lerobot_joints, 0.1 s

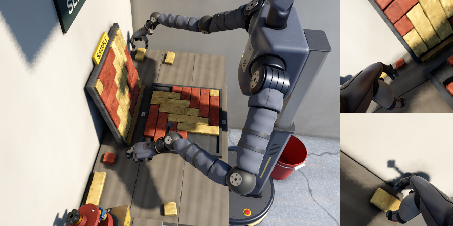R joints 44 33 -12 37 47 -50 -26, 662 -499 54, -2 0 -100, 100 0 -2, 57, tips 15 11 125, 24 83 126, 6 83 126, -10 40 66, -21 39 59. L joints 14 54 -46 107 4 -46 63, 518 286 53, 21 0 -98, -98 -1 -21, 57, tips 15 -11 125, 24 -82 125, 6 -82 126, -10 -41 65, -22 -39 59. Torso joints 823. Base. Camera 327 996 1176, 6 -66 -75, -99 -12 2
{"right_j1.pos": 43.9, "right_j2.pos": 33.0, "right_j3.pos": -11.8, "right_j4.pos": 37.0, "right_j5.pos": 46.6, "right_j6.pos": -49.8, "right_j7.pos": -25.7, "right_grip.pos": 59, "right_thumb_x.pos": 15.2, "right_thumb_y.pos": 10.9, "right_thumb_z.pos": 124.6, "right_index_x.pos": 23.9, "right_index_y.pos": 82.7, "right_index_z.pos": 125.6, "right_middle_x.pos": 6.2, "right_middle_y.pos": 83.1, "right_middle_z.pos": 125.9, "right_ring_x.pos": -9.8, "right_ring_y.pos": 40.2, "right_ring_z.pos": 65.8, "right_little_x.pos": -21.3, "right_little_y.pos": 38.9, "right_little_z.pos": 59.4, "left_j1.pos": 14.5, "left_j2.pos": 53.8, "left_j3.pos": -45.5, "left_j4.pos": 106.5, "left_j5.pos": 4.1, "left_j6.pos": -46.2, "left_j7.pos": 63.1, "left_grip.pos": 59, "left_thumb_x.pos": 14.9, "left_thumb_y.pos": -10.7, "left_thumb_z.pos": 124.6, "left_index_x.pos": 23.8, "left_index_y.pos": -82.2, "left_index_z.pos": 125.3, "left_middle_x.pos": 5.8, "left_middle_y.pos": -82.5, "left_middle_z.pos": 125.6, "left_ring_x.pos": -9.9, "left_ring_y.pos": -41.0, "left_ring_z.pos": 64.9, "left_little_x.pos": -21.6, "left_little_y.pos": -39.3, "left_little_z.pos": 59.2, "t1.pos": 822.7, "forward.pos": 0.0, "left.pos": 0.0, "turn_left.pos": 0.0}

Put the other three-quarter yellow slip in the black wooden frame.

{"right_j1.pos": 44.0, "right_j2.pos": 33.0, "right_j3.pos": -11.8, "right_j4.pos": 36.8, "right_j5.pos": 46.6, "right_j6.pos": -49.8, "right_j7.pos": -25.7, "right_grip.pos": 59, "right_thumb_x.pos": 15.1, "right_thumb_y.pos": 11.1, "right_thumb_z.pos": 124.6, "right_index_x.pos": 23.9, "right_index_y.pos": 82.8, "right_index_z.pos": 125.7, "right_middle_x.pos": 6.2, "right_middle_y.pos": 83.5, "right_middle_z.pos": 125.8, "right_ring_x.pos": -9.8, "right_ring_y.pos": 40.3, "right_ring_z.pos": 65.6, "right_little_x.pos": -21.0, "right_little_y.pos": 39.0, "right_little_z.pos": 59.5, "left_j1.pos": 21.8, "left_j2.pos": 53.9, "left_j3.pos": -47.0, "left_j4.pos": 95.9, "left_j5.pos": 13.7, "left_j6.pos": -39.5, "left_j7.pos": 55.9, "left_grip.pos": 59, "left_thumb_x.pos": 14.9, "left_thumb_y.pos": -10.4, "left_thumb_z.pos": 124.7, "left_index_x.pos": 23.8, "left_index_y.pos": -82.1, "left_index_z.pos": 125.3, "left_middle_x.pos": 5.9, "left_middle_y.pos": -81.9, "left_middle_z.pos": 125.7, "left_ring_x.pos": -9.9, "left_ring_y.pos": -40.0, "left_ring_z.pos": 65.9, "left_little_x.pos": -21.4, "left_little_y.pos": -39.4, "left_little_z.pos": 58.9, "t1.pos": 822.7, "forward.pos": 0.0, "left.pos": 0.0, "turn_left.pos": 0.0}
